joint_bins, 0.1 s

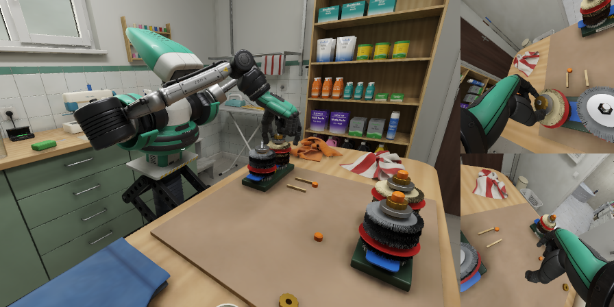R joints 114 48 -81 97 84 -76 38, 569 -134 229, -2 8 -100, 97 26 0, 41, tips 15 8 125, 15 85 126, 7 43 74, -10 41 66, -21 39 60. L joints 141 41 -113 119 82 -84 96, 484 121 170, 0 0 -100, -93 -37 0, 15, tips 15 -26 124, 15 -69 125, 6 -43 69, -10 -40 61, -20 -39 55. Torso joints 216. Base. Camera 734 -710 413, -46 82 -35, 88 48 -3

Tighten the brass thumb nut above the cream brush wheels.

128 128 128 128 128 128 127 110 128 128 128 128 128 128 128 128 128 128 128 128 128 128 128 122 142 133 130 131 148 81 1 128 128 128 128 128 128 128 128 127 128 128 127 128 128 128 128 128 128 128
